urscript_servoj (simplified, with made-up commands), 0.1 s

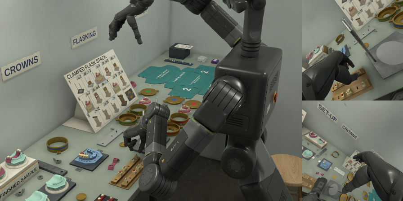R joints 128 4 -83 79 -91 97 -105, 431 73 510, 0 -1 -100, 100 0 0, 96, tips 15 -12 123, 21 106 124, 4 106 125, -13 107 122, -28 104 102. L joints 28 28 -54 123 8 -94 59, 388 90 60, 1 0 -100, -100 1 -1, 11, tips 15 -28 124, 15 -65 126, 6 -44 74, -10 -40 66, -22 -39 60. Torso joints 383. Base. Camera -288 1313 944, 40 -81 -43, -90 -44 0
right: servoj([2.2260, 0.0690, -1.4437, 1.3717, -1.5890, 1.7016, -1.8411])
right: rq_move(0)
right: set_thumb([0.015, -0.012, 0.123])
right: set_index([0.021, 0.106, 0.124])
right: set_middle([0.004, 0.106, 0.125])
right: set_ring([-0.013, 0.107, 0.122])
right: set_little([-0.028, 0.104, 0.102])
left: servoj([0.4811, 0.4894, -0.9431, 2.1468, 0.1340, -1.6450, 1.0216])
left: rq_move(225)
left: set_thumb([0.015, -0.028, 0.124])
left: set_index([0.015, -0.065, 0.126])
left: set_middle([0.006, -0.044, 0.074])
left: set_ring([-0.010, -0.040, 0.066])
left: set_little([-0.022, -0.039, 0.060])
set_torso([0.383])
set_base([0.000, 0.000, 0.0000])

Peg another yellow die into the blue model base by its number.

left: servoj([0.4770, 0.4904, -0.9458, 2.1433, 0.1303, -1.6384, 1.0226])
left: set_middle([0.007, -0.044, 0.073])
left: set_little([-0.021, -0.039, 0.060])
set_base([0.000, 0.000, -0.0001])
